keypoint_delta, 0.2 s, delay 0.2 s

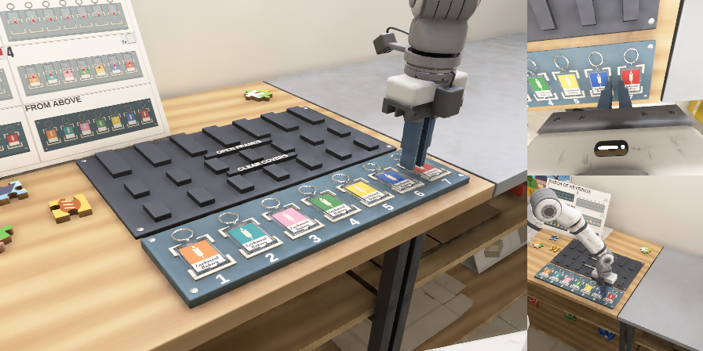R 219 290 602, 0 100 0, 81 0 58, 10. Camera 317, 1 47 88, 100 -2 0

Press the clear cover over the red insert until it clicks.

R525507518
